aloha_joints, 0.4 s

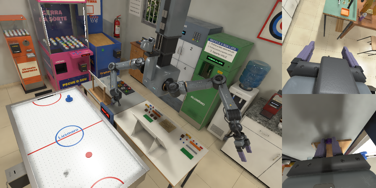R joints 54 55 -108 110 -74 -55 -128, 273 -387 34, 11 -45 -89, 98 22 0, 22. L joints 54 145 -86 95 -44 -11 148, -49 892 453, -10 70 -71, 99 14 0, 94. Torso joints 544. Base. Camera 968 933 1322, -52 -61 -60, -82 56 13
[0.944, 2.535, -1.503, 1.662, -0.768, -0.185, 2.582, 1.00, 0.938, 0.954, -1.881, 1.924, -1.299, -0.964, -2.241, 0.24, 0.544, 0.000, 0.000, 0.000]

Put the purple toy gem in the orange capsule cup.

[0.944, 2.538, -1.503, 1.664, -0.769, -0.184, 2.581, 1.00, 1.039, 0.850, -2.107, 2.044, -1.445, -0.724, -1.389, 0.18, 0.543, 0.000, 0.000, 0.000]
